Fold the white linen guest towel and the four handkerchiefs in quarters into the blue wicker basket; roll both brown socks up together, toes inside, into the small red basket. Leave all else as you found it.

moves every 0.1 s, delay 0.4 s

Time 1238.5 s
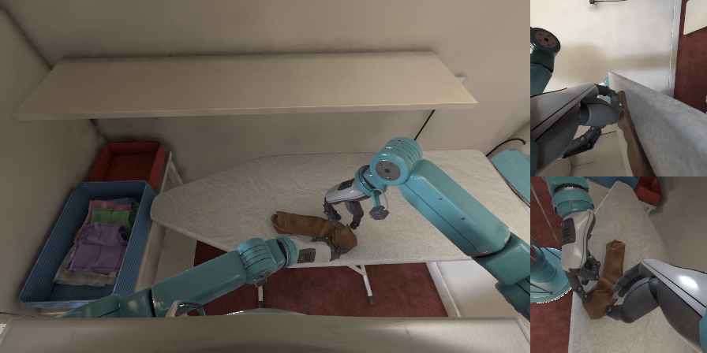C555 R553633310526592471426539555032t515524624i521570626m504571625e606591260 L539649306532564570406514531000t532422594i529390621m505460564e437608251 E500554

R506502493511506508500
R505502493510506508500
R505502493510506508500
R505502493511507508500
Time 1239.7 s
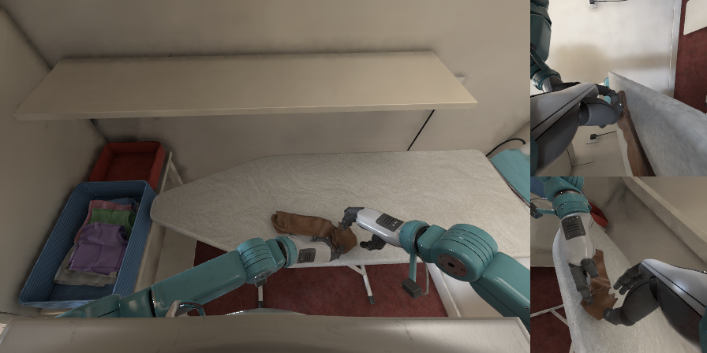C555 R559636303489598515441481579041t515519624i521575626m504575625e620584219 L539649306532564570406514531000t532422594i529390621m505460564e437608252 E500554

R502511497510505506500
R501512498507504505500
R499512500504502503500
R499512502
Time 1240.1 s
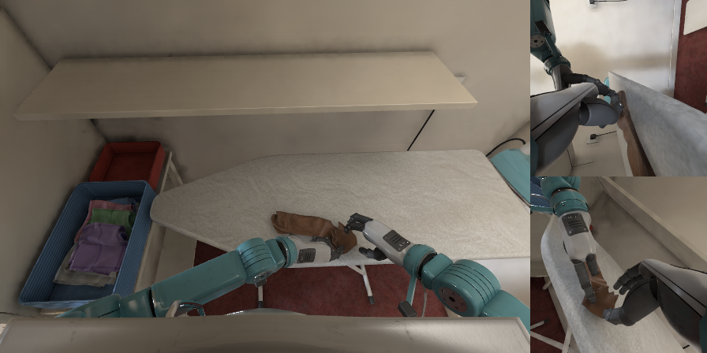C555 R560638301482594530451465580041t515519624i521575626m504575625e616584206 L539649306532564570406514531000t532422594i529390621m505460564e437608252 E500554

R499510502
R499508502
hold
R500501500
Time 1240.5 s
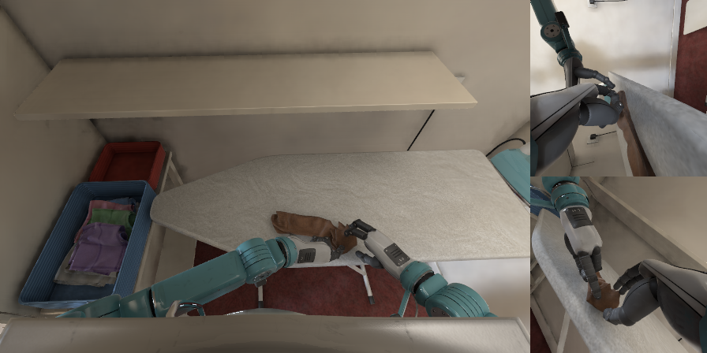C555 R560644300477587544460450577041t515519624i521575626m504575625e612586202 L539649306532564570406514531000t532422594i529390621m505460564e437608252 E500554

hold
hold
Rt500503500i500496500m500497500
R500501501t500505500i500494500m500495500
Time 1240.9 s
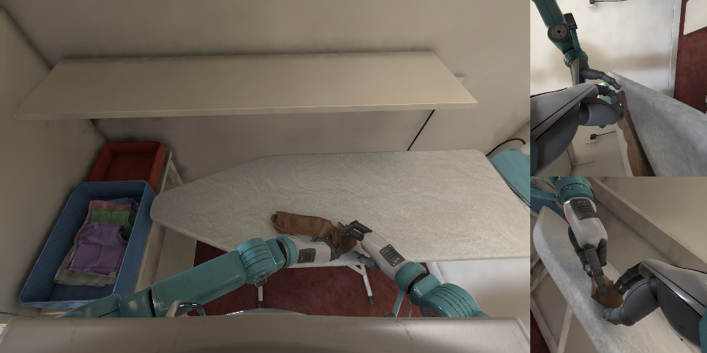C555 R560647301477587544460450577041t515519624i521575626m504575625e612587204 L539649306532564570406514531000t532422594i529390621m505460564e437608251 E500554

R500502501500501500500i500494500m500495500
Rt500504500i500493500m500495500
R500502500t500504500i500493500m500495500
Ri500493500m500495500
R500501500t500504500i500493499m500495499
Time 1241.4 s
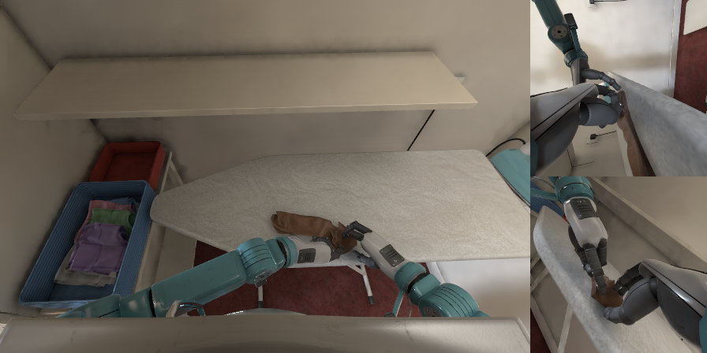C555 R560647301477587544460450577036t515521624i521572626m504572625e612587204 L539649306532564570406514531000t532422594i529390621m505460564e437608252 E500554

R500501500t500504500i500493499m500494499
R500501501t500504500i500494500m500495500
R500501501t500504500i500495500m500496500
R500502500t500504500i500495500m500496500
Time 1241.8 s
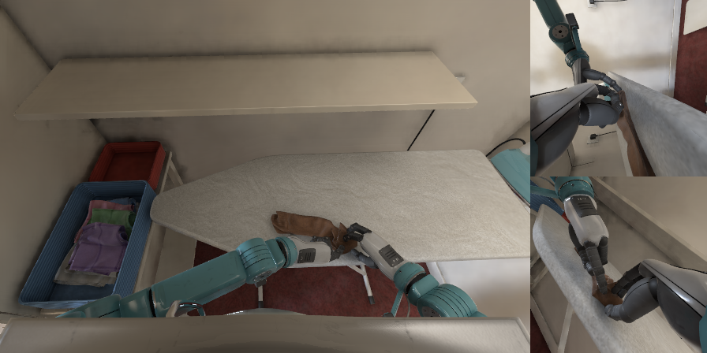C555 R560648301477587544460450577023t515526624i521563626m504566625e611588204 L539649306532564570406514531000t532422594i529390621m505460564e437608251 E500554

Rt500505500i500494500m500495500
R499501500t500505500i500494500
R499502501t500505500i500493499m500495500
Rt500505500i500494498m500495500
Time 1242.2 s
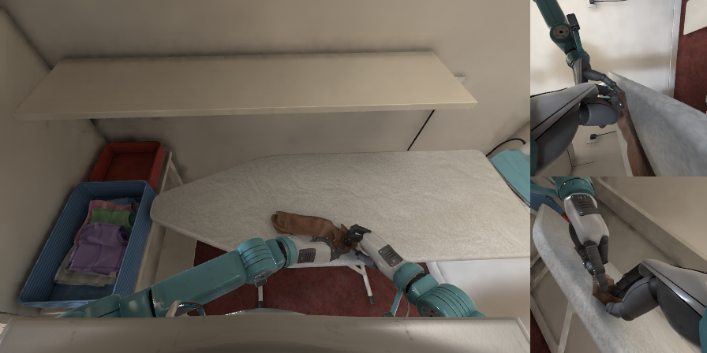C555 R560649301477587544460450577013t515530624i521556626m504560625e611588204 L539649306532564570406514531000t532422594i529390621m505460564e437608251 E500554

Rt500506500m500495500
Rt500503500i499498500m500495500
Rt500502499m500494499
Rt500509497i499495498m500497498
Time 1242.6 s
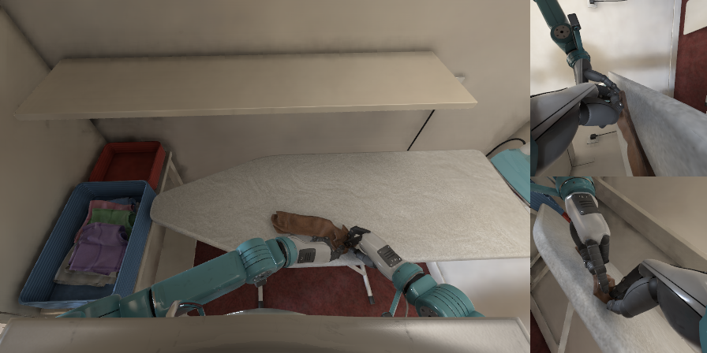C555 R560649301477587544460450577005t515534625i521552626m504556625e611588205 L539649306532564570406514531000t532422594i529390621m505460564e437608252 E500554

Rt501521493i498487495m501494497
Rt503532487i498481491m501491495
Rt504536484i498479489m501490494
hold
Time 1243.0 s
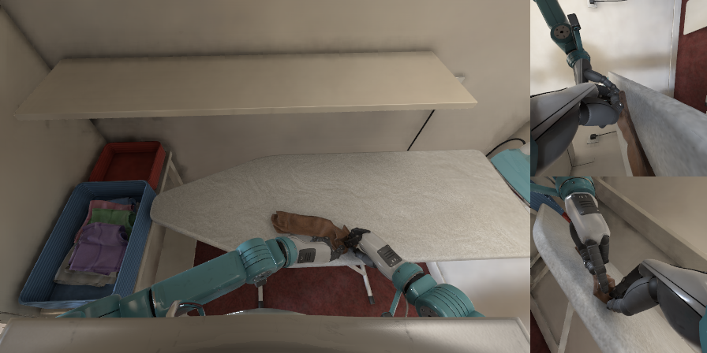C555 R560649302477587544461450577001t515534625i521551626m504551626e611588205 L539649306532564570406514531000t532422594i529390621m505460564e437608252 E500554

hold
hold
L499499499
Rm501489494 L499498498
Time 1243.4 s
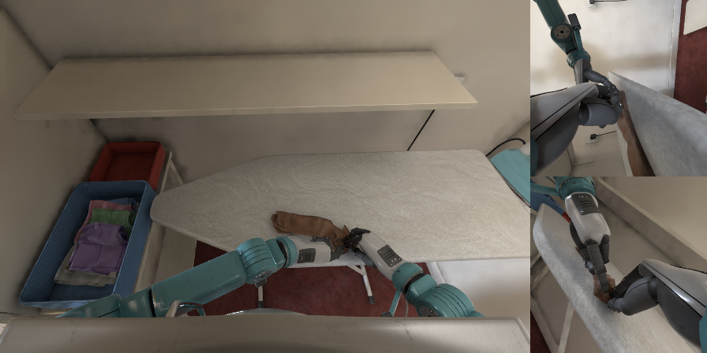C555 R560649302477587544461450577000t515537625i521551626m504550625e611588205 L539649306532564570406514531000t532422594i529390621m505460564e437608252 E500554

R500500500 L498496497
R500499500500500499500 L497495496
R500499500498500498500 L496494495
R500498501496499498500 L495494493
R499496502494497497500 L495495492
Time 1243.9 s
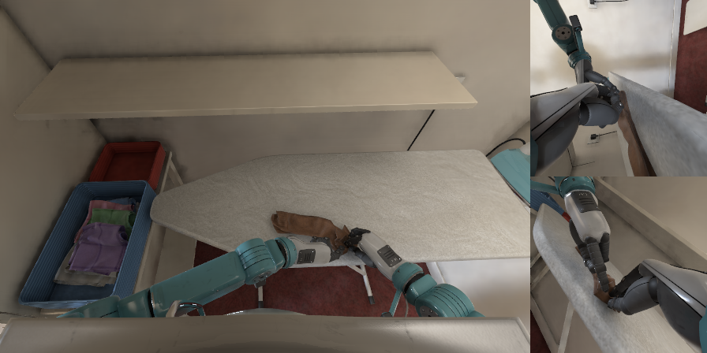C555 R560649302477587544460450577000t515537625i521551626m504551625e611588205 L539648306532564570406514531000t532422594i529390621m505460564e437608251 E500554

R499494503492496495500 L495496492
R498492503490495494500 L495497492500501501500
R497492503490495494500 L496497492
R497492503490496494500 L496497493500500500500
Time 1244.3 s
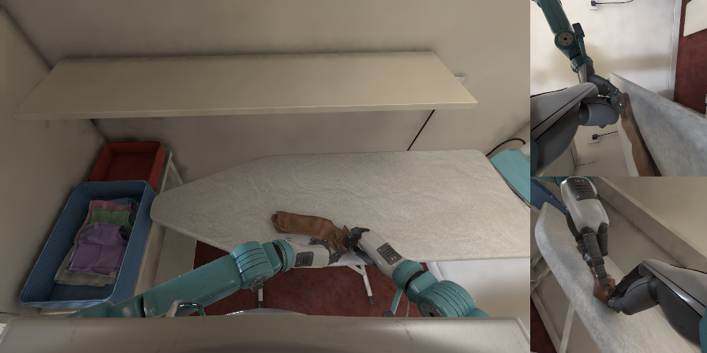C555 R560648302479589540458455579000t515537625i521551626m504551625e611588205 L537645303532564570406514531000t532422594i529390621m505460564e435608249 E500554

R497493504490496494500 L496498494
R496493504490496494500 L497498495
R496493504491496493500 L498499496
R495494504491497493500 L498499497
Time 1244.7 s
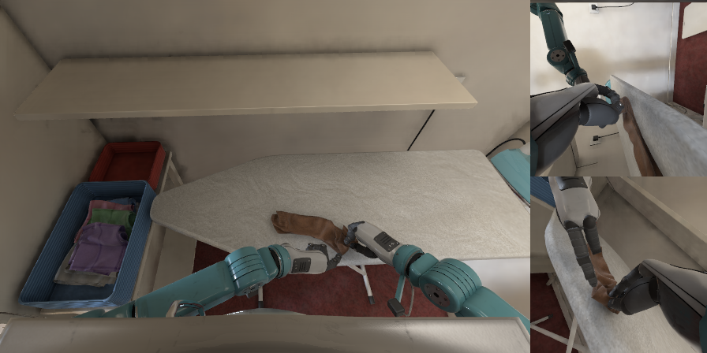C555 R559645302485595526449470581000t515537625i521551626m504550625e614588210 L535644299532564569406513531000t532422594i529390621m505460564e432608246 E500554

R494494504490497494500 L498499497
R494495504491497494500 L498499498
R495495503492497495500 L499500499
R496496502494498496500 L499500499
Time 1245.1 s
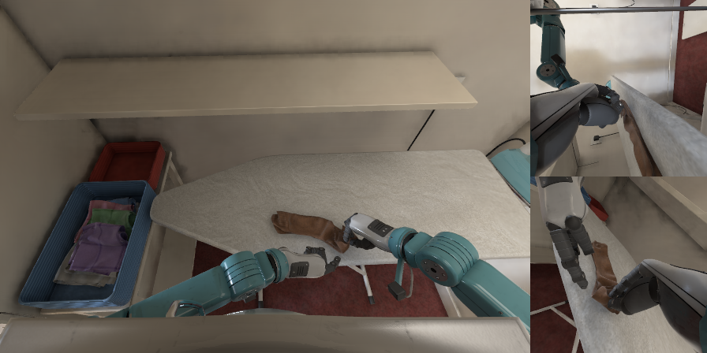C555 R558643303494599511443487581000t515537625i521551626m504550625e616589219 L533643297532564570406513531000t532422594i529390621m505460564e431609244 E500554

R498497502496498497500
hold
hold
hold
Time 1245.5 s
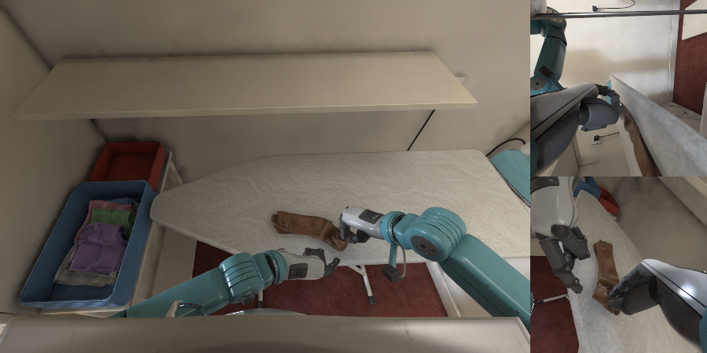C555 R556640304502600498439502579000t515537625i521551626m504550625e615591229 L533643296532564570406513531000t532422594i529390621m505460564e430609243 E500554

R499499500499500499500
R499499501497499497500 L500500500500501500500
R498497502495498496500
R497497502493498495500 L500501500500502500500
R496496502492498493500 L500501500500502500500
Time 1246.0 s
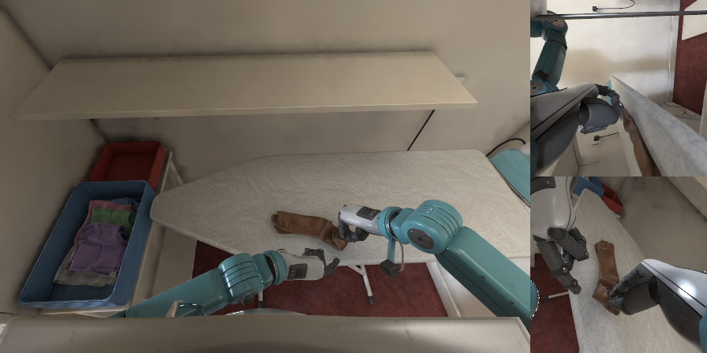C555 R556640304504600496438506578000t515537625i521551626m504550625e614592232 L532643296532564570406513531000t532422594i529390621m505460564e430608243 E500554

R496496503491497492500 L499501500500502500500
R496496504491496492500 L499501500500503500500
R495496504491496492500 L499501500500503500500
R494497504490497492500 L499501500500502500500
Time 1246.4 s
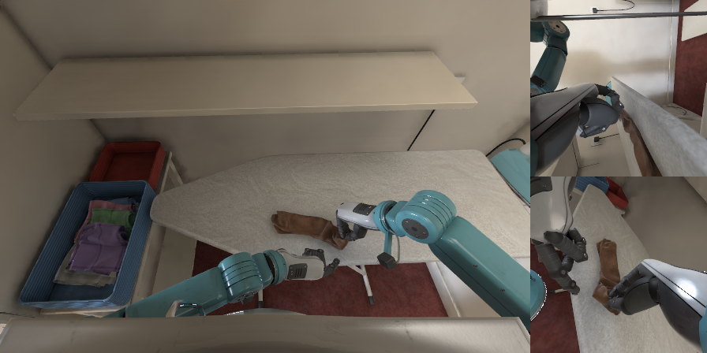C555 R555639305509599491437513577000t515537625i521551626m504550625e612593237 L533643296533564569406513532000t532422594i529390621m505460564e429608244 E500554

R494497504490497491500 L499501500500502500500
R494498504491497491500 L500501499500502500500
R494499504491497491500 L500501499500502500500
R494499504491497491500 L499501500
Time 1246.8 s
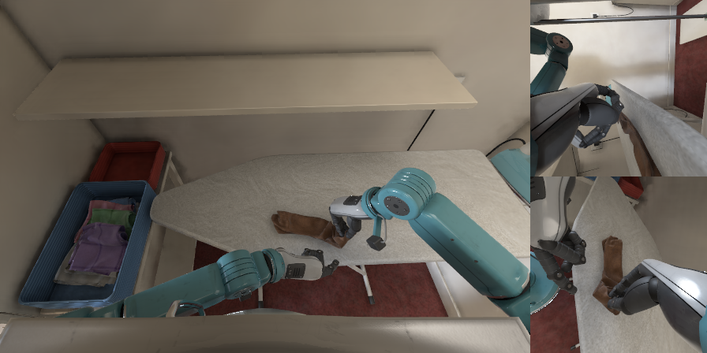C555 R554637306522595477436532570000t515537625i521551626m504550625e607595249 L532643296536564568408513536000t532422594i529390621m505460564e427607247 E500554

R493499505492496491500 L498501500
R491500506492496491500e482495524 L497501499
R491501506492496491500e484491527 L496501499
R491501506492497491500e485489527 L496502499
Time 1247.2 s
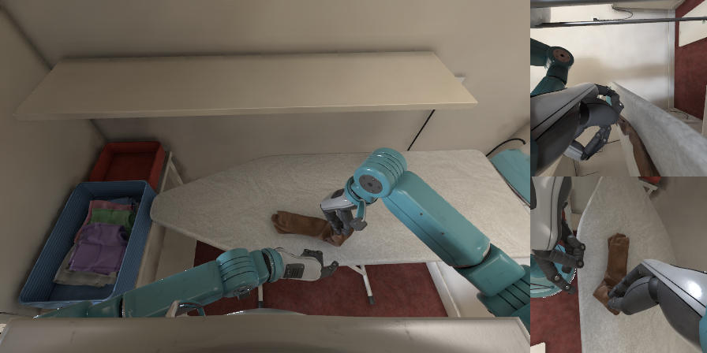C555 R552636307534588467438548562000t515537625i521551626m504549625e600595260 L532644296537564567409513539000t532422594i529390621m505460564e426606250 E500554

R491500506492497491500e484487526 L496502499
R491500507493497492500e484487524 L496501499
R492500506494497493500e486488521 L496502499
R493501504496498495500e489490515 L497502500
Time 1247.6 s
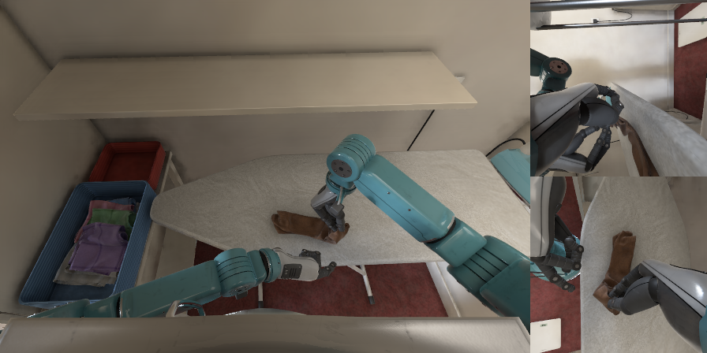C555 R549636309548577458442563552000t515537625i521551626m504549625e592593271 L531644296538564567409513539000t532422594i529390621m505460564e425606250 E500554

R496500503497499497500e492492510 L498501500
R498500501e496496505
hold
hold
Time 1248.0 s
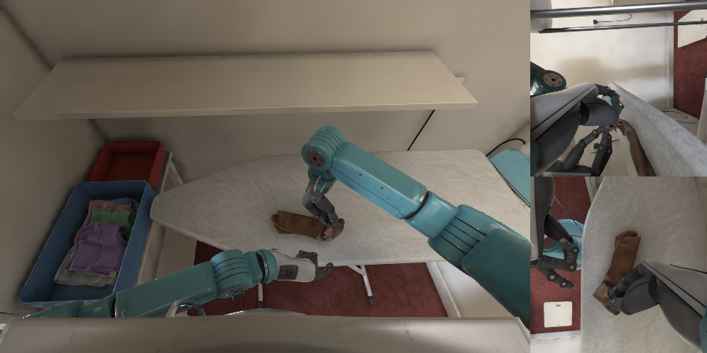C555 R546635311559565452450576541000t515537625i521551626m504549625e585588282 L529645295538564567409513539000t532422594i529390621m505460564e423606249 E500554

hold
hold
R499500501500499499500 L498500500
R497501502500498499500e498496505 L497500501
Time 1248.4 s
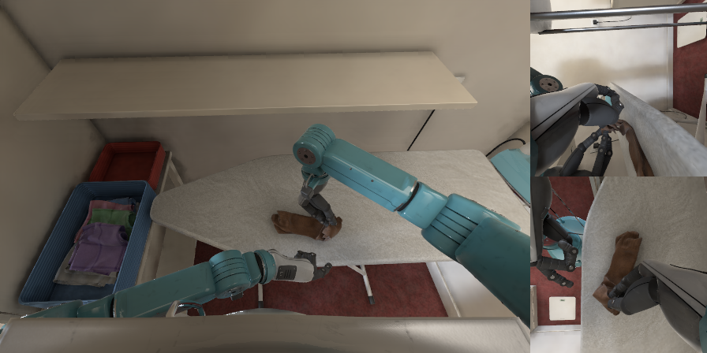C555 R544635312563561451452580537000t515537625i521551626m504549625e583586285 L529645295538564567409513539000t532422594i529390621m505460564e423605249 E500554

R494501503500497500500e497493507 L496500502500499499500
R494501503500496500500e495493508 L496500502500498499500
R493502503499495499500e492494508 L494500501500498500500
R491503504499494499500e490495508 L493500502500498500500
R491503504500494499500e490495507 L493500503500498500500
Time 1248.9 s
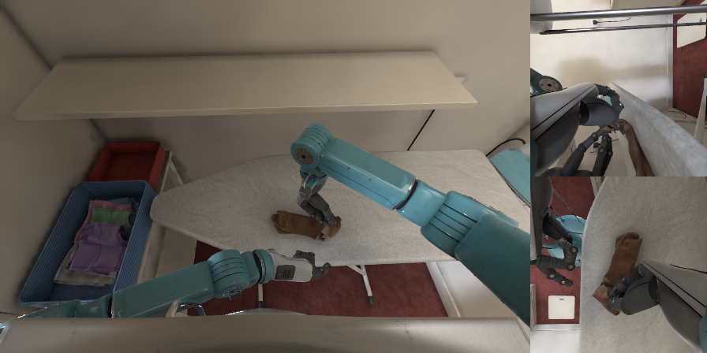C555 R544636312564560452452580537000t515537625i521551626m504549625e582585286 L528645296538564567409513539000t532422594i529390621m505460564e422605250 E500554

R492504503500495499500e491495506 L494500502500498500500
R492504503500495500500 L494500502500498500500
R493504503500496500500 L494500502500498500500
R493505502500496501500 L494500502500498500500
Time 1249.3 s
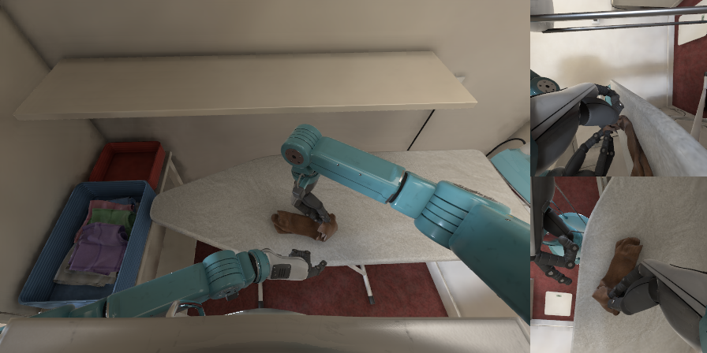C555 R540636314568559457450581532000t515537625i521551626m504549625e579582289 L525645297536564568408514536000t532422594i529390621m505460564e421605248 E500554

R493506502500497501500e495497503 L494501502
R494507501501497501500e496495504 L494501502500499500500
R495506502e497496503 L495500501500498500500
R497505501500498501500e497499502 L497500500
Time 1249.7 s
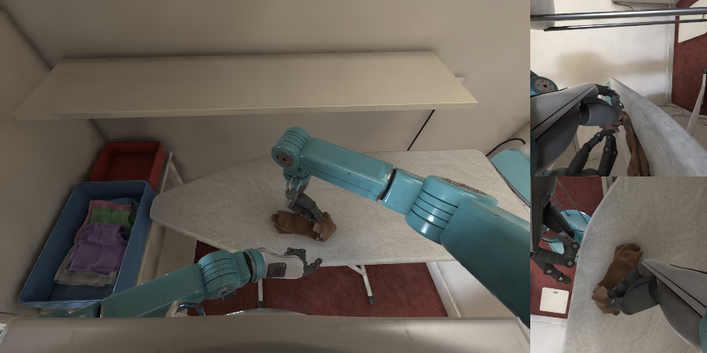C555 R537638316571558461449581529000t515537625i521551626m504549625e575581291 L523645297534564569407514534000t532422594i529390621m505460564e419605246 E500554

R498503500 L498500501
L499500501
hold
R500501500
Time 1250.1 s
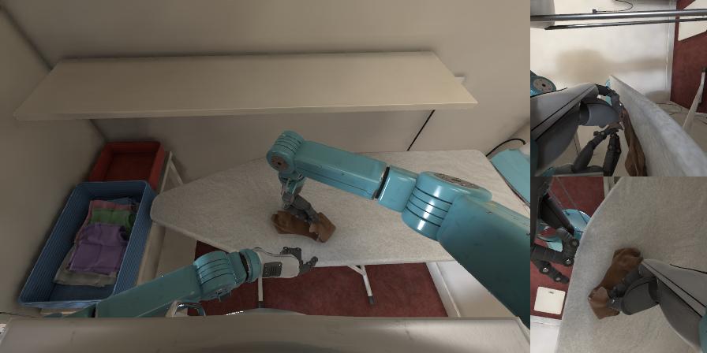C555 R535641317572560465447580527000t515537625i521551626m504549625e573580292 L520646298532564569406514531000t532422594i529390621m505460564e418605245 E500554

hold
R500500500
R502499499 L500499500500499500500
R504499498500499499500 L501498500501498500500
R506499497499499498500 L502497499502498499500
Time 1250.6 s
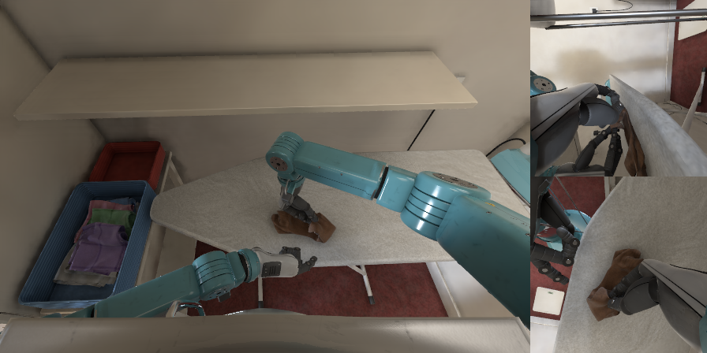C555 R534642317572560465446580526000t515537625i521551626m504549625e573580292 L520645298532564570406514531000t532422594i529390621m505460564e418605244 E500554

R508499496499499498500 L502497499502497499500
R508499496499498498500 L502496499503496499500
R507499497499498498500 L503496499504495499500
R505500498499498498500 L503495499504494499500
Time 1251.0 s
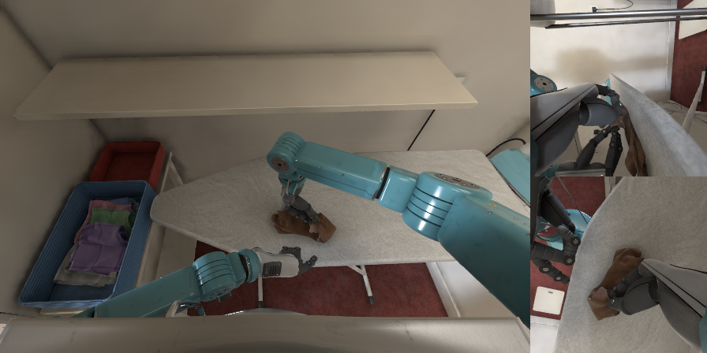C555 R535642316573560466446580526000t515537625i521551626m504549625e573580292 L520645298531564570406514530000t532422594i529390621m505460564e418605243 E500554

R502502499 L503496499505493499500
R500504500499498499500 L503496500506493499500
R500505500 L503496501506492498500
R500505500500498500500 L504497501505493498500
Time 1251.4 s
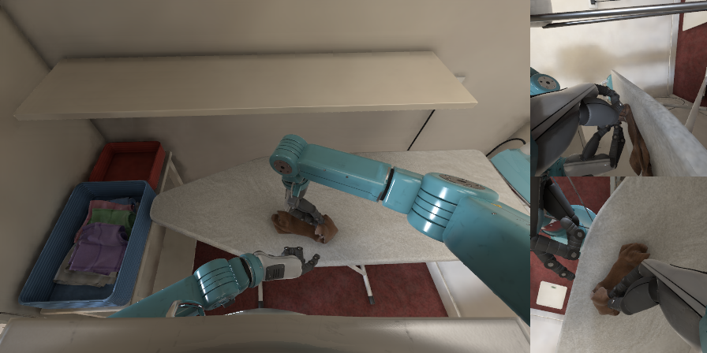C555 R538641315575557467448582524000t515537625i521551626m504549625e575580292 L521644298529561574405514526000t532422594i529390621m505460564e422607236 E500554

R499506500501498501500 L504498501504494499500
R496505501501498502500 L504498504
R494504502500498502500 L504498507
R493503503500498501500 L503498508
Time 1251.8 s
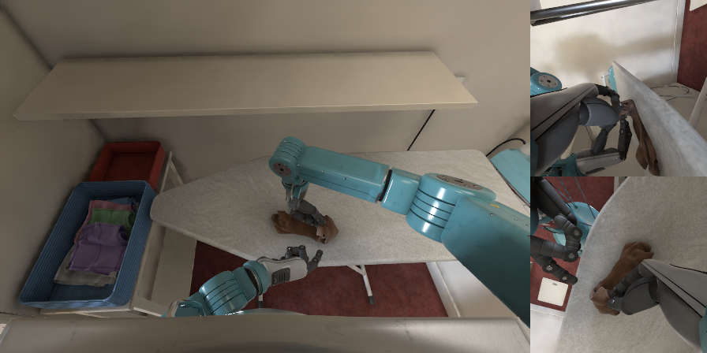C555 R539642315577555468449583521000t515537625i521551626m504549625e575580292 L522641298521553582402515516000t532422594i529390621m505460564e429609225 E500554

R492502503501498501500 L503498508
R494502502 L503499506
R496501501 L503500504
R497501501
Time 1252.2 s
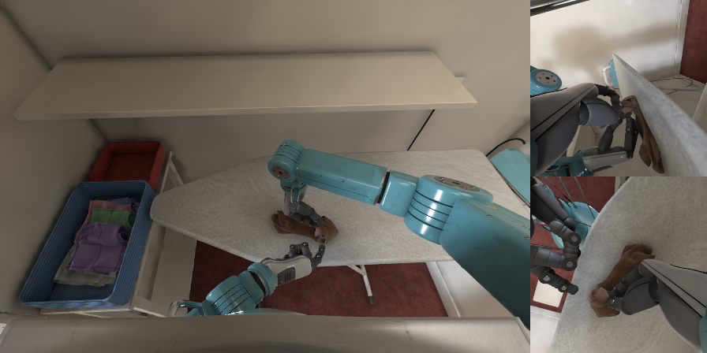C555 R538644315577557471447582520000t515537625i521551626m504549625e573581291 L523640300517550585402515511000t532422594i529390621m505460564e434609221 E500554

L500500501
R500500500
hold
Rt504532484i497478489m501492495 L500500499
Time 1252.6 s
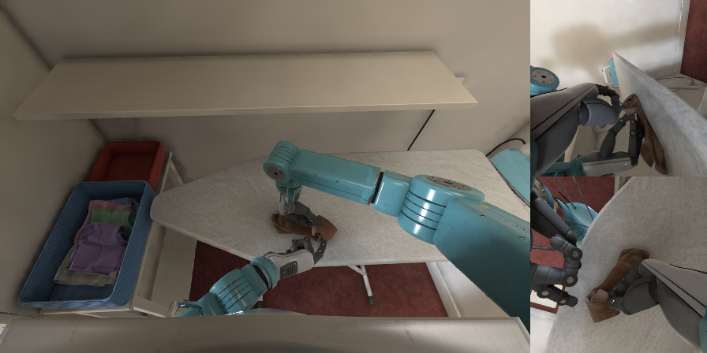C555 R535645316577558473446582520000t515537625i521551626m504549625e571581292 L524640303517550585402515511000t532422594i529390621m505460564e435610224 E500554

R501498499500500502500t502519492i499492496m500503499 L498500496
R503496499501500503500t500490500i500518502m499519502 L496500493
R503495499501501503500t500470500i500536500m499537501 L496500492
R503496499501501503500t500464500i499533500m500534500 L497500492
